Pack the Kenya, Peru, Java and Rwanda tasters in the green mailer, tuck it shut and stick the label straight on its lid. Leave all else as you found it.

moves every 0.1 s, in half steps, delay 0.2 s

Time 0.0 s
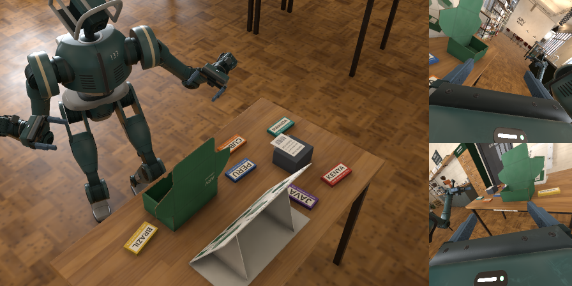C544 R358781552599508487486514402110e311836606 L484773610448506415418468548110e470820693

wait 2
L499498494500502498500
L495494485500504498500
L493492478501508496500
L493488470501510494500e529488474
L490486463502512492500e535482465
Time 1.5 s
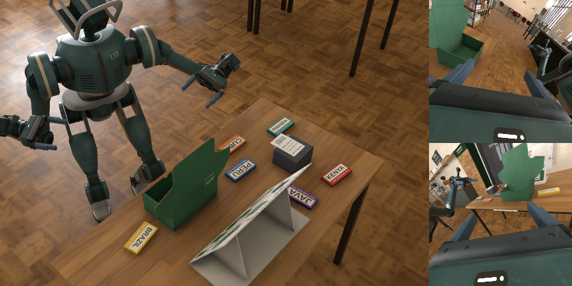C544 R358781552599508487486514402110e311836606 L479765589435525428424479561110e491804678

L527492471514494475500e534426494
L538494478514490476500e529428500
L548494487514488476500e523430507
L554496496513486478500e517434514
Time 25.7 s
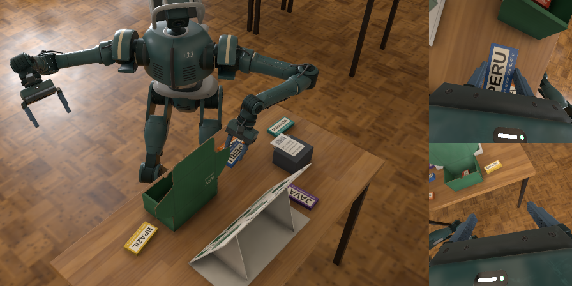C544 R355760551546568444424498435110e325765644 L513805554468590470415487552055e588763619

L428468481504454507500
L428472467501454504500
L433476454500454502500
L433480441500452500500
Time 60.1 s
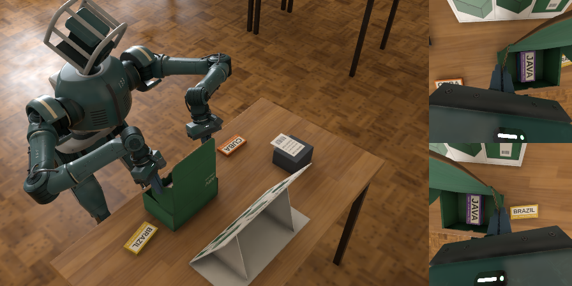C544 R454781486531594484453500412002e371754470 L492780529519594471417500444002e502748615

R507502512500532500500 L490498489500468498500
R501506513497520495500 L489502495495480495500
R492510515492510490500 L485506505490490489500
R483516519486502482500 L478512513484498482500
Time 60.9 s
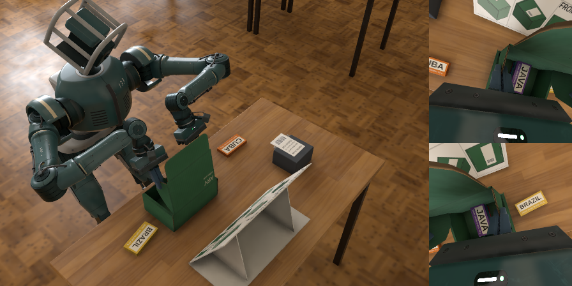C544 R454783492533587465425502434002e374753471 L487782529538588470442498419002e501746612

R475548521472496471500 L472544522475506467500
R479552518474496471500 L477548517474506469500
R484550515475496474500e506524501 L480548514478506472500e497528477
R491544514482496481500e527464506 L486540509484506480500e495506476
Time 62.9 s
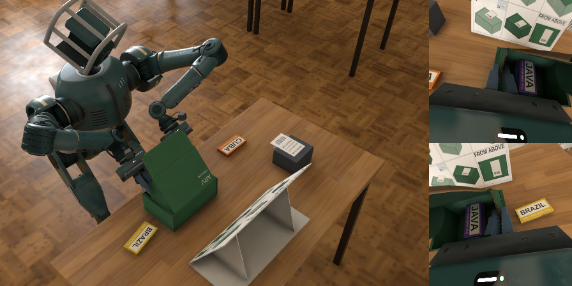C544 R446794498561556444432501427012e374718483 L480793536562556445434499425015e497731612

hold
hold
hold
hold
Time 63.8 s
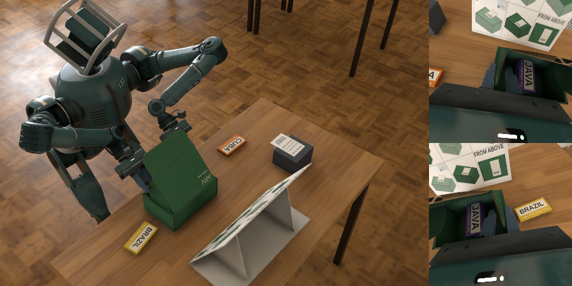C544 R444792499561557445432501427022e372716484 L478790538561557445434499425022e497729613

R477476521520500521500e453474508 L535496551506500508500
R477454538525498524500e440466513 L561502563507498512500
R477430554526496522478e440464521 L573502564511500515481
R484418568525492518500e451468524 L586502555514502518500
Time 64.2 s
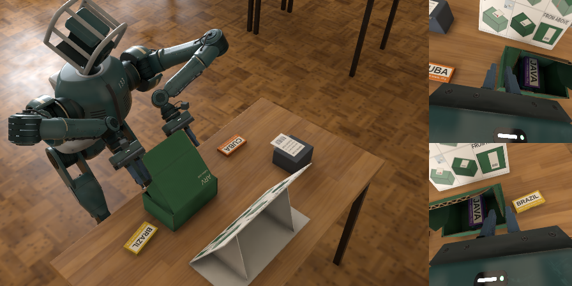C544 R439786504554568451432502427022e365711486 L482788547559561447434499425019e498728624

R496416571522488513500e468476521 L595500534518504519500
R512418571521486507500 L596500502521508517500
R529422570520484501500 L594498475521512515500
R552438568520482492500 L585498450520516511500
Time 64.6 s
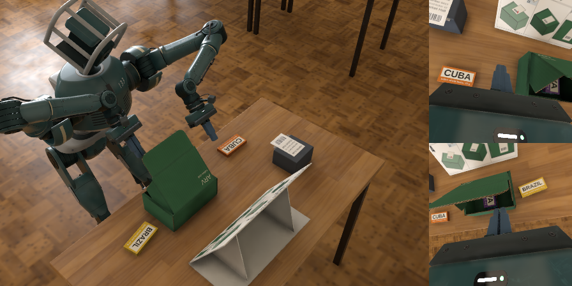C544 R437768519549581468437507423000e355704490 L501788557549574454433499426000e497734651

R568456561520482486500 L575498431517518508500
R574476546519484482500e537506498 L565498416513522505500e510488414
R571494529517486479500e532512493 L556500408512528503500e507494407
R558508515512490482500 L545502402508534500500
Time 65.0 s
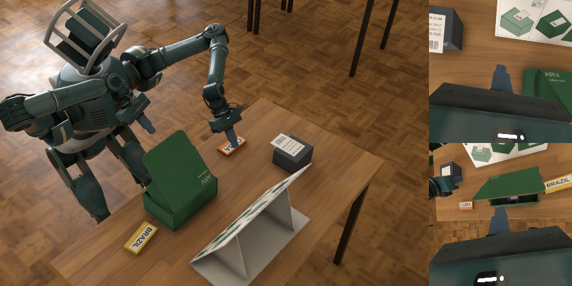C544 R446756532556582484447521418000e359703492 L517788547538583460425502433000e499733644

R542514506507494487500 L534508397504540499500
R522510501504498493500 L520512404500546498500
R508504500 L508514414497548497500
L494516429492548498500
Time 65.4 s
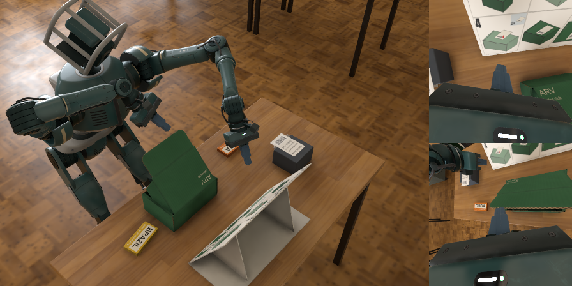C544 R460757536566575497457534416000e366705491 L528788523524587457410503458000e500735623

L485520441490548500500
L475522455487548501500
L469522466487548501500
L465522475485546503500
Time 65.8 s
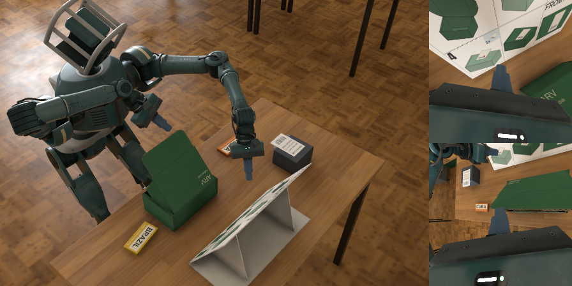C544 R460757536567574497457535417000e366706491 L526792509506584446400502492000e501744612

L461524483485546505500
L455528490484546507500
L450528493486546509500
L448528496486546509500
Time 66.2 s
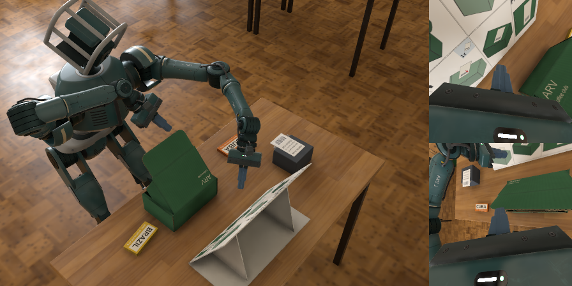C544 R460757536567574497457535417000e366706491 L519796505487578439402500522000e501754609

L447530500484544509500
L444532503485542511500
L444530503487540511500
L448528502488536509500
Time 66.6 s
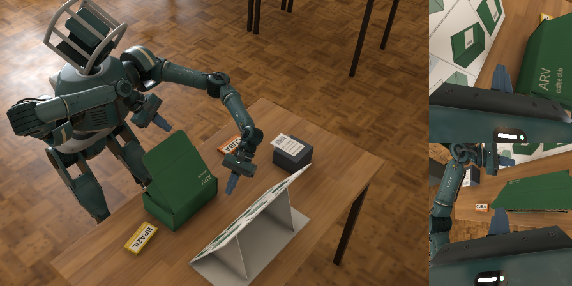C544 R460757536567574497457535417000e366706491 L507803504458568440418499557000e501764607

L454526502489530510500
L461524501492522508500
L467520503495516505500
L473510508
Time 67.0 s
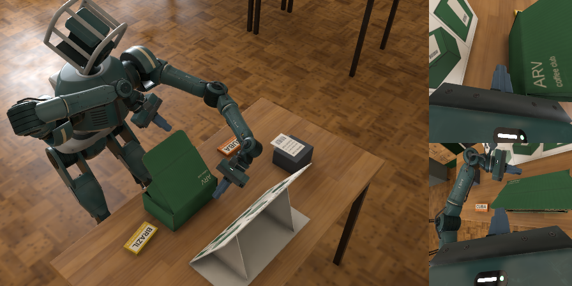C544 R460757536567574497457535417000e366706491 L497809505441560447433499574000e498772602

L476504515
L484500515500500500500
L489500512
L495500505
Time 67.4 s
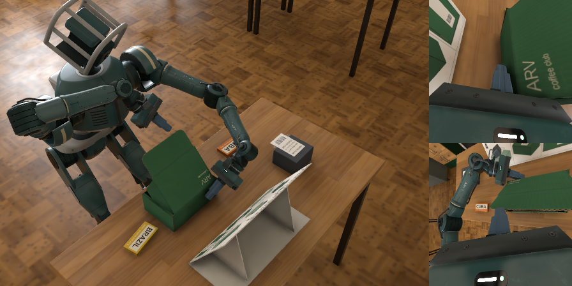C544 R460757536567574497457535417000e366706491 L491811507436558450438500579000e498775604

hold
L498500501
hold
hold
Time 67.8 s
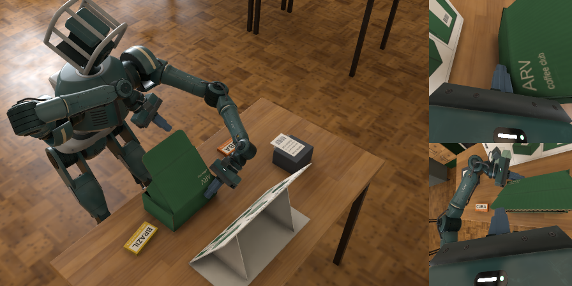C544 R460757536567574497457535417000e366706491 L490811508436557450438500579000e499775606

R502508500499498498500
R505516503497496497500
R506516499
R507510496
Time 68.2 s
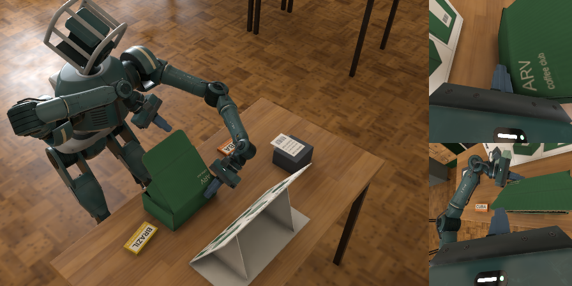C544 R460758536567574497458535416000e366706490 L490811508436557450438500579000e499775606

R508510494
R505514495499500498500
R503518497497500495500
R503524497495502495500
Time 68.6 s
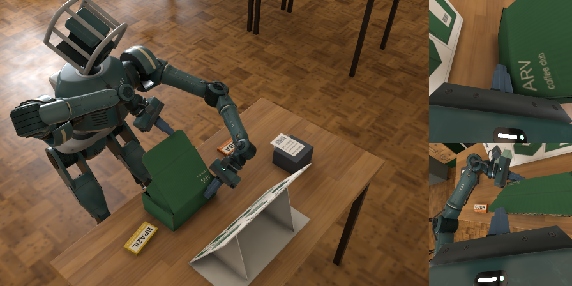C544 R462761535568573497459534415000e368707490 L490811508436558450438500579000e499775606

R499530498493502494500
R496536501492500492500
R493544503488502489500e516494512
R491548504485502486500e525494514
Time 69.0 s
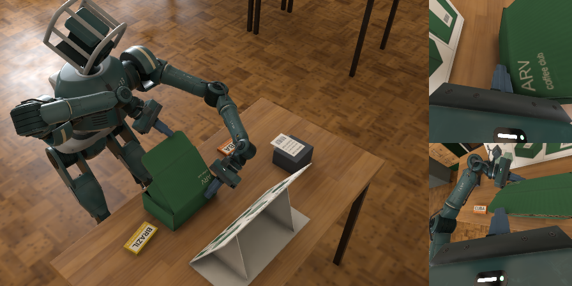C544 R461764536572569494461533414000e368707490 L490811508436558449438500578000e499775606

R491546502487502487500e531504509
R493546503490500489500e536512502
R496546499492500492500e540520503
R500546500492502492500e545522500
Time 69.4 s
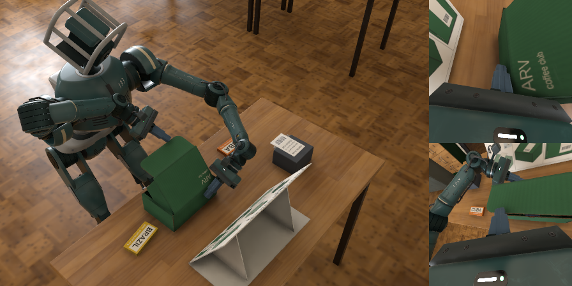C544 R458772538578561488464529411000e372706492 L490811508436558449438500578000e499775606

R503546497494502492500e544528498
R508546492494500492500e540532495
R511544490494500492500e538534494 Le500494498
R512536491494500492500e536532496
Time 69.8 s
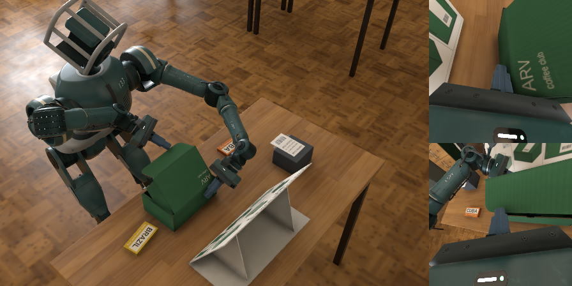C544 R458781538581556485465527410000e381711492 L490811508436558449438500579000e499775606

R512524491495500495500
R510510492
R498488500505500505500
R488466507509500512500
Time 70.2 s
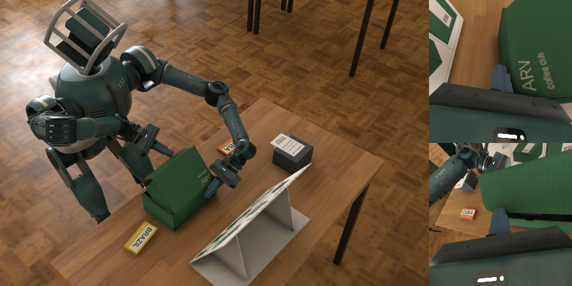C544 R461789536584551482466524409000e388717491 L490811508436557450438500579000e499774606

R483446510514502520500e440444511
R485434511517502523500e428440516
R497428505519500523500e429454512
R510430492520500521500e442474503
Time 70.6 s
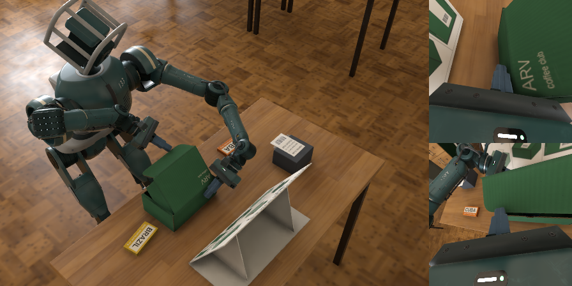C544 R459780537578561486463528411000e380711492 L490811508436557450438500579000e499774606

R532444466518500519500
R545464447513498513500
R535484457508498508500
R512496482
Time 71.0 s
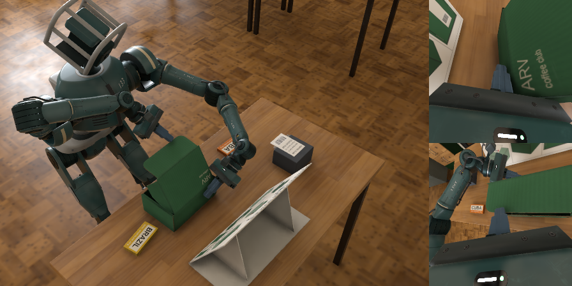C544 R462767533569573496459534416000e369705492 L489811508436557450438500579000e499774606

L500500500
hold
R504502493
R523508462500498500500
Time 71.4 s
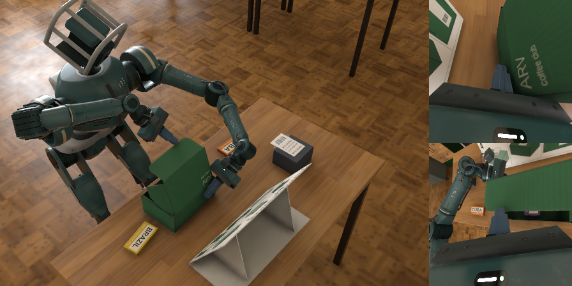C544 R465766529567574498459535416000e368708489 L490811508436558450438500579000e499774606

R540516435500496500500e507528477
R523530456
R496542493
R485552511
